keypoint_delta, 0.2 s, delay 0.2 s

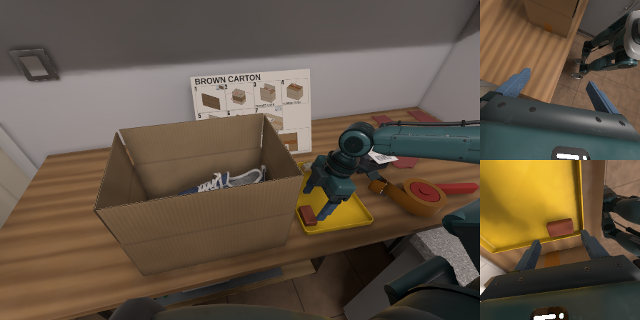R 198 475 359, -22 98 -4, 17 0 -99, 78. L -507 230 104, 53 82 24, 39 1 -92, 110. Base. Head -23 42. Camera 545, 0 67 74, 100 0 0

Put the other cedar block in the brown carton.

R489550500500499500500499500 L500500500 B500500500
